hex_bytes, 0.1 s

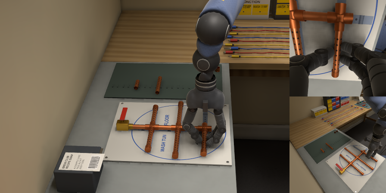R 141 883 1199, 0 100 -4, 99 0 -11, 11, tips 0 -18 177, 15 15 178, -15 15 178. Base. Camera 913, -3 52 85, 100 5 0

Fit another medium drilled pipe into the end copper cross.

7FC7FE7E7800800800E668007ED803800818802800810801800800800
